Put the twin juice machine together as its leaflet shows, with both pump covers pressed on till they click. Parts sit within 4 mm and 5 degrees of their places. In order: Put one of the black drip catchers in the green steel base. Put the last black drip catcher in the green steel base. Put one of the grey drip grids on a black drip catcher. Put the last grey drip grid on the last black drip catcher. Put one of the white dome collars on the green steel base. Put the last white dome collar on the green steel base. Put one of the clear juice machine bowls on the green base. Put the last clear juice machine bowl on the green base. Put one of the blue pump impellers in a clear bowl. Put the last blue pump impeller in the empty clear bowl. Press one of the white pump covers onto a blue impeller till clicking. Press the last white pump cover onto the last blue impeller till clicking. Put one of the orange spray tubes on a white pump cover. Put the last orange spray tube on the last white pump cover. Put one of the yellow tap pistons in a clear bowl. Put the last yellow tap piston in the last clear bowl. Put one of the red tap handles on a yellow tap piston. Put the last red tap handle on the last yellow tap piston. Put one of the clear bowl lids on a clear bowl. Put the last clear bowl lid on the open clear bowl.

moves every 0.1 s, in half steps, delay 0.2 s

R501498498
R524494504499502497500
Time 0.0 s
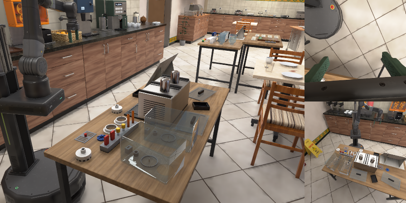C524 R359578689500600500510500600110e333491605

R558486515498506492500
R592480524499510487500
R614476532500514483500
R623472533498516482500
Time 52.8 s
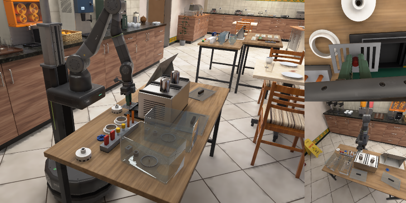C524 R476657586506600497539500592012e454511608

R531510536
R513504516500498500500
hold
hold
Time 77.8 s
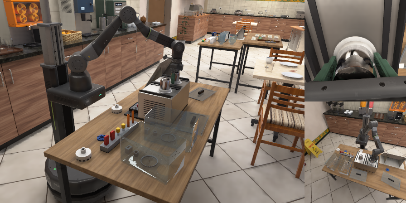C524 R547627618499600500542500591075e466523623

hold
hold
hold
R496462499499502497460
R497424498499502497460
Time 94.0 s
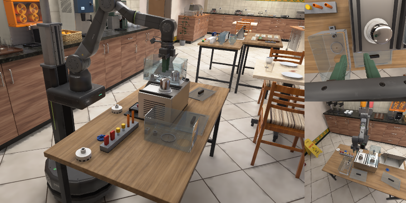C524 R524594551500600500541500591034e446507593

R485576405
R484576407
R484576407
R484576407
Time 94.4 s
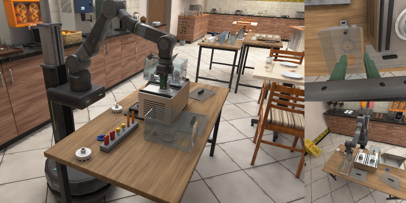C524 R521611531500600500541500591034e453515581

R484574409
R485570415
R488556429
R492540448
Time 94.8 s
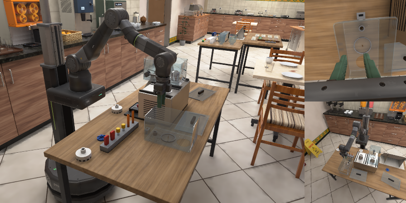C524 R518627511500600500541500591034e458527568

R495520475
R497506493
hold
hold
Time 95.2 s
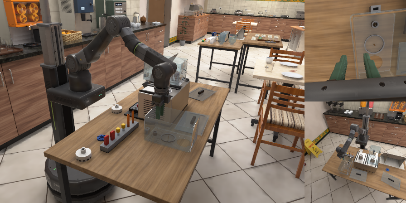C524 R517633503500600500541500591034e460532563

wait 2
R499498504
hold
R501498503
hold
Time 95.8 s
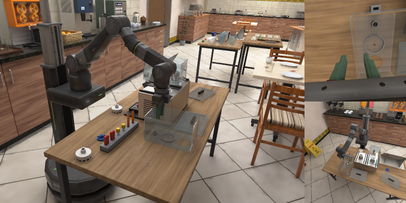C524 R517633504500600500541500591034e460532563

hold
R520506489
R539516478500498500500
R542528478
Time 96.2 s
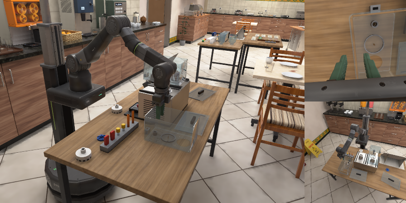C524 R518633503500600500542500591034e460532563

R530532484
R515536493
R504542498
R500540500
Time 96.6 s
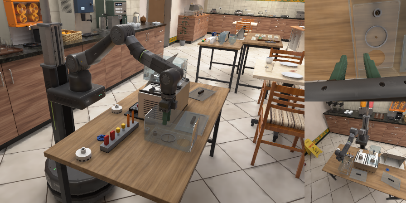C524 R526641499499600500541500591034e467544559

R499534502
R498518503
R499506502
hold
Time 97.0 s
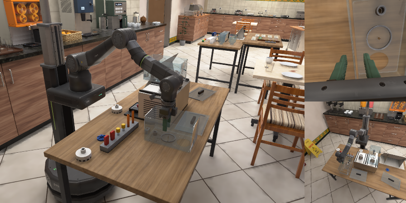C524 R526648499500600500541500591034e468547558

R499498502500500500466
hold
hold
hold
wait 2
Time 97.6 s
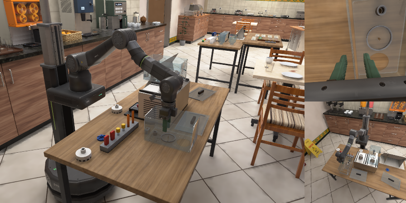C524 R526648499500600500541500591034e468548558

hold
hold
R499464502
R499430502
R499404502
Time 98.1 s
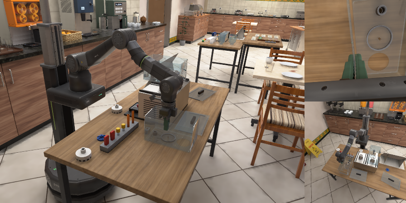C524 R526648499499600500541500591003e468547558

R499400502
R499400502
R498402503
R498404506
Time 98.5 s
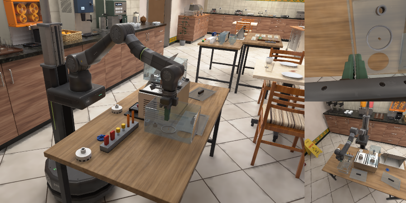C524 R526629499499600499540501591003e464538561

R497406512
R494408520
R490408529
R483404546
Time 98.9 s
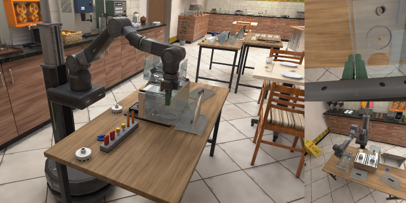C524 R526612500499600499541501591003e461533563

R478400565
R471402582
R466412593504502498500
R464422602
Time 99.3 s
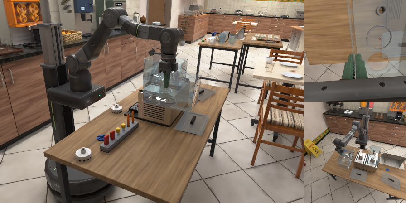C524 R523592509499600499541501591003e454521571

R463432608
R459446613
R459460617503502499500
R456476620
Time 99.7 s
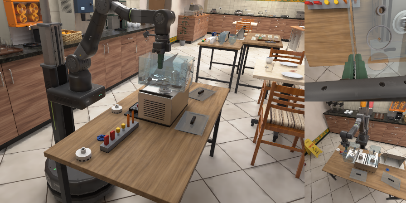C524 R515576530500600499541501591003e441506586

R456492620
R461508607
R469522588506500499500
R479540556
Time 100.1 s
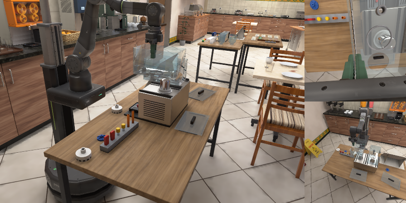C524 R505571558500600498542502591003e423494602

R488554528
R495562511
R497560505
R499550502
